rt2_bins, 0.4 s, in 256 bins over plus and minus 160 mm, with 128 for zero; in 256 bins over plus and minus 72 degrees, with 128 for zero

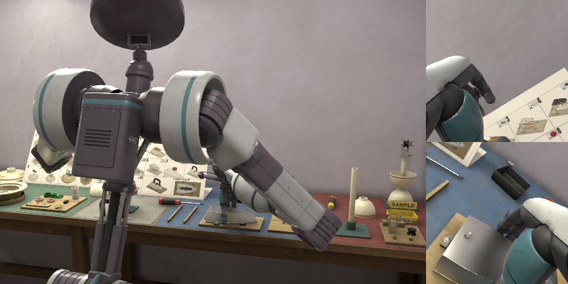R 629 -74 41, 0 0 -100, 99 11 0, 94, tips 21 0 153, 34 115 155, 9 113 155. L 845 301 343, 36 5 -93, -93 -10 -36, 39, tips 22 -17 145, 22 -99 147, 9 -54 92. Base. Camera -988 -625 677, 92 35 -20, 35 -93 0

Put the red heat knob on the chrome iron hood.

0 128 128 130 128 128 128 38 128 130 128 128 126 128 128 126 128 128 128 128 128 128 128 171 128 128 128 128 128 128 128 128 128 128 128 128
